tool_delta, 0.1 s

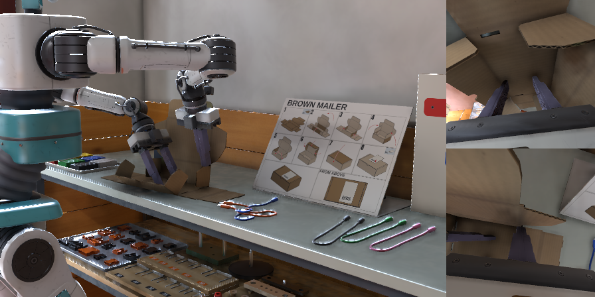R -51 310 1664, 16 96 23, 79 2 -61, 0. L -164 373 1665, 42 81 -40, 69 0 73, 59. Base. Camera 393, 0 16 99, 100 0 0

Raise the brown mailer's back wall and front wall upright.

R490502512500498500500 L510498514500502500501 B500500500
